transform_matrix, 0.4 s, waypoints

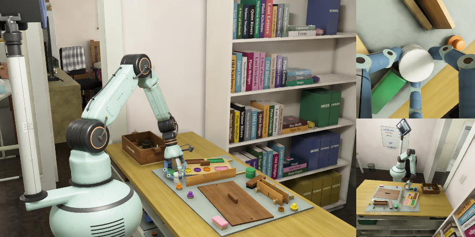R 134 -439 838, -34 -7 -94, -35 93 6, 43, tips 0 -29 146, 25 14 146, -26 15 146. Base. Camera -1311 254 1586, 87 -42 -28, -43 -90 -1
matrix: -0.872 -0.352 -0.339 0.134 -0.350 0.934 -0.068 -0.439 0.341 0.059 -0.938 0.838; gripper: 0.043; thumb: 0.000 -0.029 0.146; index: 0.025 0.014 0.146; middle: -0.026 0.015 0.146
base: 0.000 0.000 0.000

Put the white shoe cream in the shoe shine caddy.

matrix: -0.876 -0.344 -0.340 0.138 -0.343 0.937 -0.065 -0.439 0.341 0.059 -0.938 0.867; gripper: 0.028; thumb: 0.000 -0.017 0.142; index: 0.010 0.005 0.139; middle: -0.010 0.005 0.140
